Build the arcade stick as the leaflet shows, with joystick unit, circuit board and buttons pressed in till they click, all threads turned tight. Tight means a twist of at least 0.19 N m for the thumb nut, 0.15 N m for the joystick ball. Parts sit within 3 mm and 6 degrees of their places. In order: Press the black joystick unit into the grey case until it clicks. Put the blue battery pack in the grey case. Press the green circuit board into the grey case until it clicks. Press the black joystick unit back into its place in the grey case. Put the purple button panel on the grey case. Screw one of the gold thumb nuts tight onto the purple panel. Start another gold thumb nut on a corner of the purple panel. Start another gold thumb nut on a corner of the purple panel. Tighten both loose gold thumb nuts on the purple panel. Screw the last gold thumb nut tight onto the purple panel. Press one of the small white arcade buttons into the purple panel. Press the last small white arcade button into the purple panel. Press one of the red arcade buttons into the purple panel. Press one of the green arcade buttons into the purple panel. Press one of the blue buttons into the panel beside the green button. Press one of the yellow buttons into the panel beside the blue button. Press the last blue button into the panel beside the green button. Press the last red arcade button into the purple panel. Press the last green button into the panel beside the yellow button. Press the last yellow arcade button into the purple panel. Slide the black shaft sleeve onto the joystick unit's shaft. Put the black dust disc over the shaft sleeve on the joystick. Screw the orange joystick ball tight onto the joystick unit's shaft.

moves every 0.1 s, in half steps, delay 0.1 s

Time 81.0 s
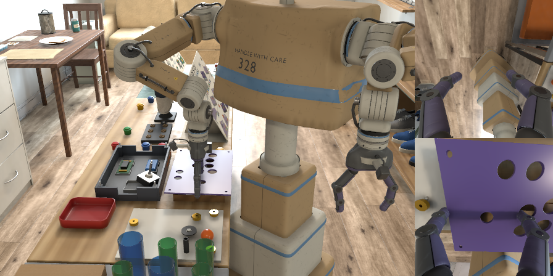C525 R493672540500600499508501600116t500432647i500565647e447578550 L582633446500600500400500499078t500548646i500453647e631546438

R490460503
R469452508
R449452511
R429452516e450444561
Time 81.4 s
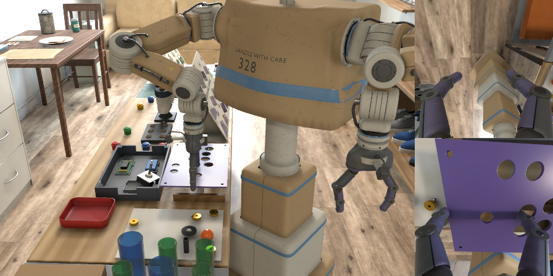C525 R488665541500600499508501600116t500432647i500565647e444573552 L583633446500600500400500499078t500548646i500453647e631546438

R413452519504498500500e447440577
R403458520e449450593
R397466520502498500500e456462602
R395478522e468476598
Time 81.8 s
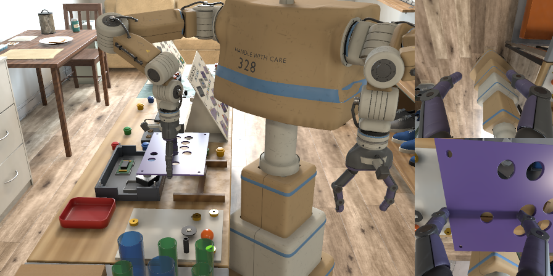C525 R470656544500600500506500600116t500432647i500565647e433562568 L582633446500600500400500499078t500548646i500453647e631546438

R395486522502498500500e479484587
R403496520e488492567
R411504519e491494554
R427508516
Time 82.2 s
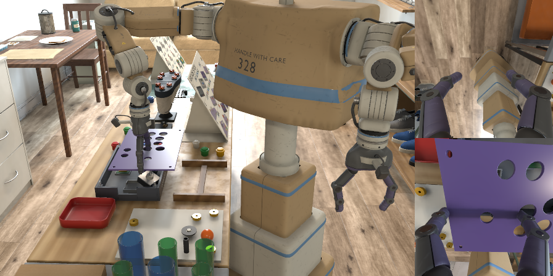C525 R447655548501600500505500600116t500432647i500565647e428558590 L582633446500600500400500499078t500548646i500453647e631546438

R439510513
R467516508
R490522503
R502526502
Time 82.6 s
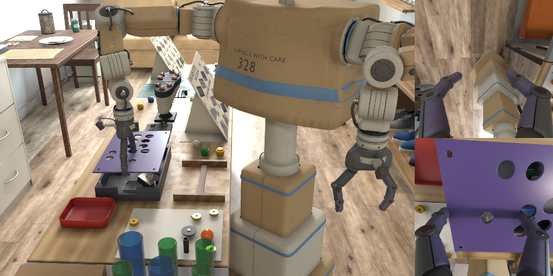C525 R438659550501600500505500600116t500432647i500565647e427559594 L582633446500600500400500499078t500548646i500453647e631546438

R502526502
R502522502
R502514502
hold
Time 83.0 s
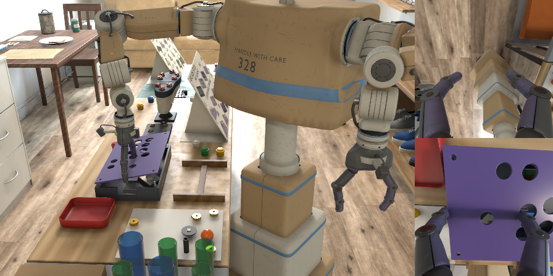C525 R438663550501600500505500600116t500433647i500565647e428563593 L582633446500600500400500499078t500548646i500453647e631546438

R502510502
hold
Rt500538502i500441495
R502506504
R502496504500498500500
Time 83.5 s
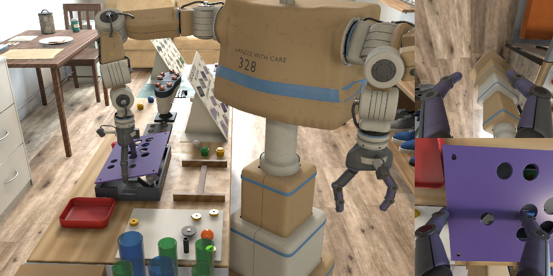C525 R438664550500600501505499600116t500433647i500565647e428563592 L582633446500600500400500499078t500548646i500453647e631546438

R502484504i500439494
R502468504500500500500
R502454502
R502456502
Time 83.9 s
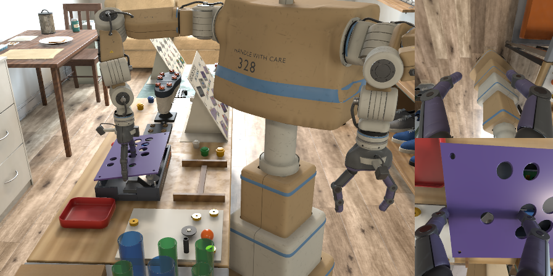C525 R438661550501600501505499600116t500433647i500565647e427561593 L582633446500600500400500499078t500548646i500453647e631546438

R502468502i500441495
R502482502
Ri500439494
hold
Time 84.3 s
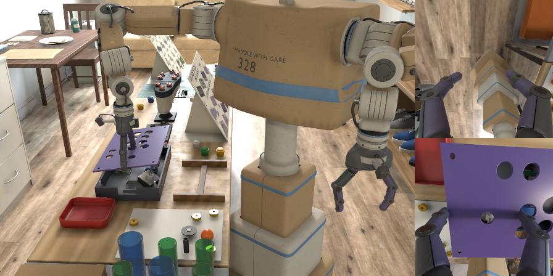C525 R438655550500600500505500600116t500433647i500565647e427558595 L582633446500600500400500499078t500548646i500453647e631546438

hold
hold
Ri500441495
R504496500
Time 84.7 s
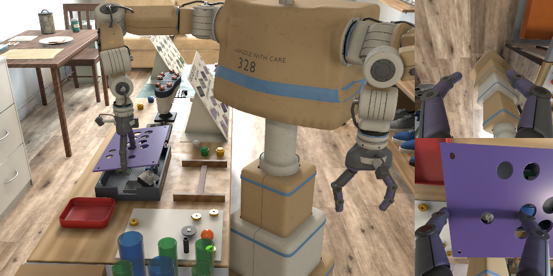C525 R438655550500600500505500600116t500433647i500565647e427558595 L582633446500600500400500499078t500548646i500453647e631546438

hold
Ri500440494
hold
hold
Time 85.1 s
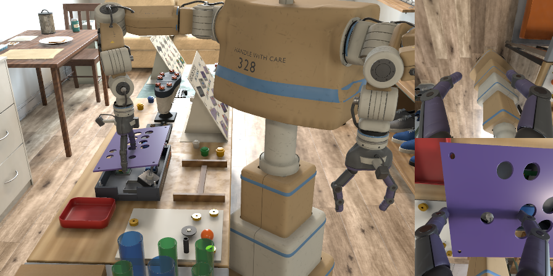C525 R439655550500600500505500600116t500433647i500565647e427558595 L582633446500600500400500499078t500548646i500453647e631546438

R514490499505502512500
R530488496507506522500
R557488489503504518500e508490432
R579494485502502508500e512498425
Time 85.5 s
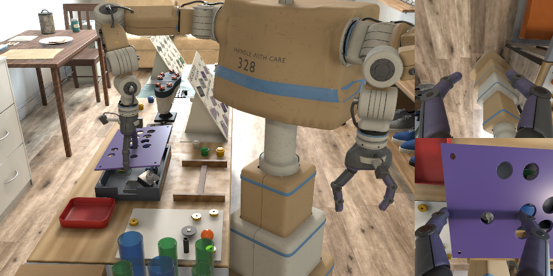C525 R442654549491600502508498600116t500433647i500565647e428557586 L582633446500600500400500499078t500548646i500453647e631546438

R589496485e519500415
R593496483e525494409
R593496483e536484402
R591496485e546494402
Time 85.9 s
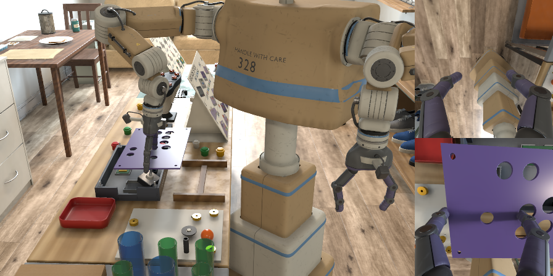C525 R458653546489599502508499600116t500433647i500565647e432557573 L582633446500600500400500499078t500548646i500453647e631546438

R589496485e549498409
R591498487e559496409
R589510487e573496408
R587526487e577520416
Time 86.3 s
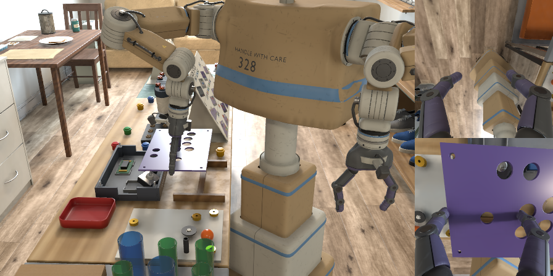C525 R480654542489599502508499600116t500433647i500565647e447556547 L582633446500600500400500499078t500548646i500453647e631546438

R571542488e564540440
R550552493
R526550499
R506538502
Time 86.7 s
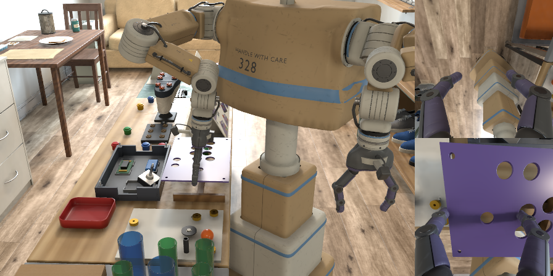C525 R492662539489599503508498600116t500433647i500565647e457563538 L583633446500600500400500499078t500548646i500453647e631546438

R500534504
R500532504e497540510
R502532502
R500530504
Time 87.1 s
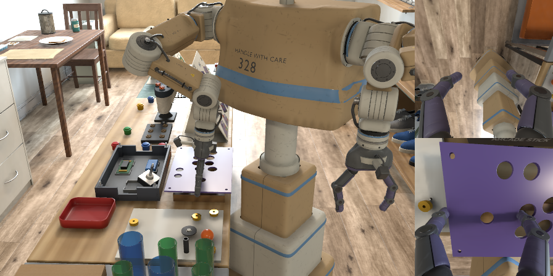C525 R493672539489599503508498600116t500433647i500565647e457574539 L582633446500600500400500499078t500548646i500453647e631546438

R500524504
R500514502
R500504502
R500500504
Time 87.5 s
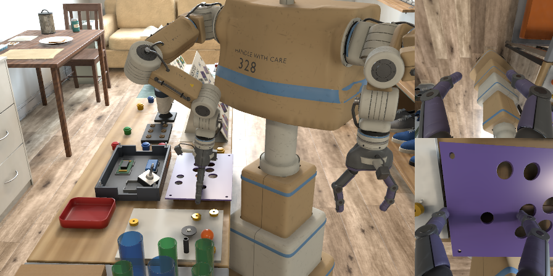C525 R493677539489599503508498600116t500433647i500565647e457577540 L582633446500600500400500499078t500548646i500453647e631546438

hold
hold
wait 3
R498496504
hold
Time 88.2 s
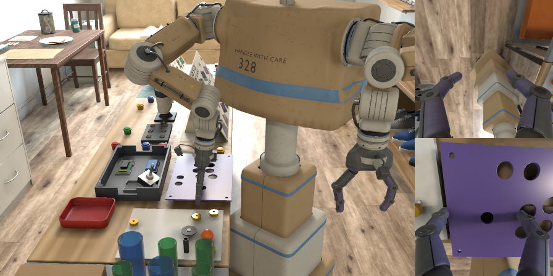C525 R493677539489599503508498600116t500433647i500565647e457577540 L582633446500600500400500499078t500548646i500453647e631546438

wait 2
R500498502500500500500t500519503i500469502
Rt500501500i500500501
Rt500498500i500502500
Rt500496500i500504500
Rt500493500i500506500
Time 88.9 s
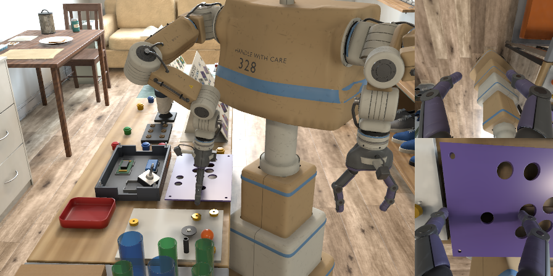C525 R493677539489599503508498600121t500430646i500568647e457577540 L582633446500600500400500499078t500548646i500453647e631546438

Ri500506500
Rt500498500
hold
R502486502i500499500
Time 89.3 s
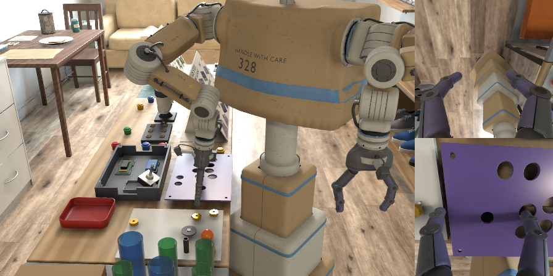C525 R493677539489599503508498600126t500424646i500575647e457577540 L582633446500600500400500499078t500548646i500453647e631546438

R504468502i500499500
R504454502498500496500
R502446502496500492500
R498446504497500488500
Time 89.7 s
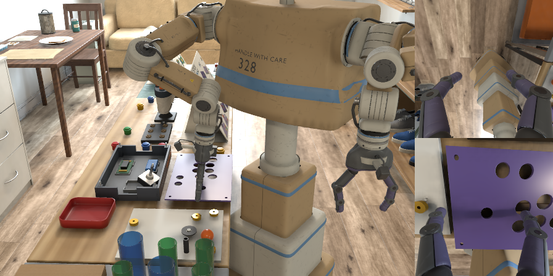C525 R493672539490599502508499600126t500425646i500574647e456573540 L583633446500600500400500499078t500548646i500453647e631546438

R498446504499500484500
R500456504499500486500
hold
R500494502
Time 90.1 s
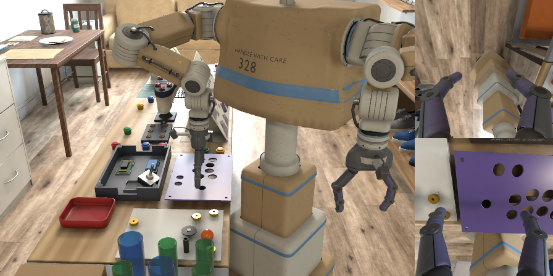C525 R493661539500600500508500600126t500425646i500574647e448565546 L582633446500600500400500499078t500548646i500453647e631546438

hold
R500498502
R490496505500504502500t500512500i500488500
R473494512500510506500
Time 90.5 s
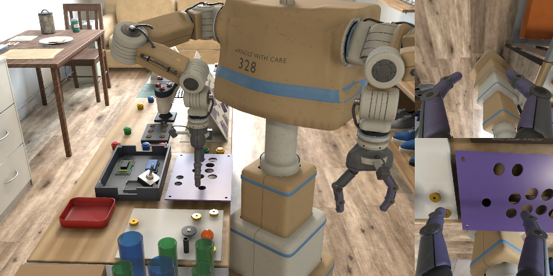C525 R493661539500600500508500600126t500425646i500574647e448565546 L583633446500600500400500499078t500548646i500453647e631546438

R455492519502518508500t500510499i500489499
R445490523501522510500t500507499i500490499
R438488525503526512500t500506500i500489500
R436486524503526512500t500506500i500488500e478476529
